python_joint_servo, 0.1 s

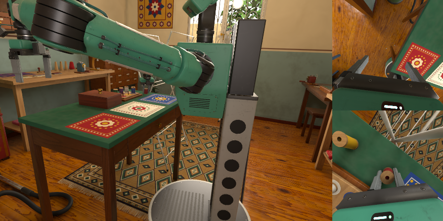R joints 88 83 -100 90 -103 72 -113, 530 -651 802, 14 -21 -97, -83 -55 0, 32. L joints 116 50 -103 89 -74 98 -142, 619 352 1040, 0 0 -100, 0 -100 0, 110. Torso joints 518. Base. Camera 26 936 1148, 19 -94 -29, -98 -21 4
right.servo_j([1.532, 1.452, -1.741, 1.574, -1.800, 1.253, -1.974])
right.gripper.move(0.032)
left.servo_j([2.032, 0.879, -1.795, 1.550, -1.293, 1.718, -2.484])
left.gripper.move(0.110)
torso.move(0.518)
base.move(0.000, 0.000, 0.000)

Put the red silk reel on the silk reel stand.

right.servo_j([1.542, 1.455, -1.730, 1.576, -1.798, 1.273, -1.980])
right.gripper.move(0.026)
left.servo_j([2.032, 0.880, -1.795, 1.551, -1.293, 1.718, -2.484])
